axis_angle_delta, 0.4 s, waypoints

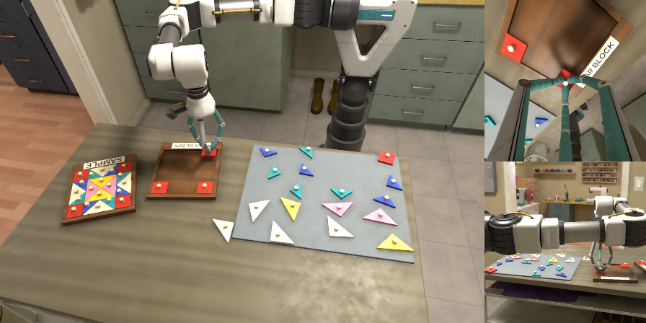R 482 -439 48, 0 0 -100, -97 -23 0, 7, tips 0 -9 199, 9 6 199, -9 5 199. Base. Camera 1143 -126 758, -65 -21 -73, -23 97 -7

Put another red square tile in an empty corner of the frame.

position: -0.2 0.1 -1.5; rotation: 0.48 -0.02 -0.88 0.4; gripper: 0.0; thumb: 0.0 0.6 -0.2; index: -1.0 -0.5 -0.4; middle: 0.8 -0.5 -0.3
